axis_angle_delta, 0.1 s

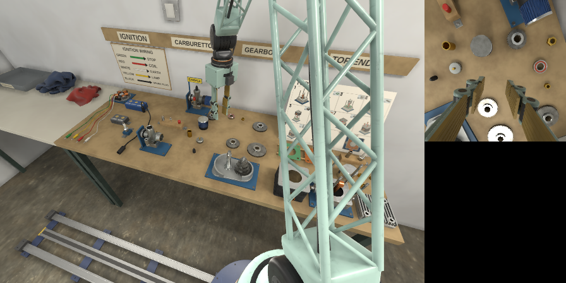R 755 -64 128, -2 0 -100, 39 -92 -1, 49. Base. Camera 57 187 669, 67 -20 -71, -29 -96 0

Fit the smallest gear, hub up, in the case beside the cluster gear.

position: 5.6 0.1 -1.2; rotation: -0.01 -1.00 -0.02 1.3
base: 0.0 0.0 0.0
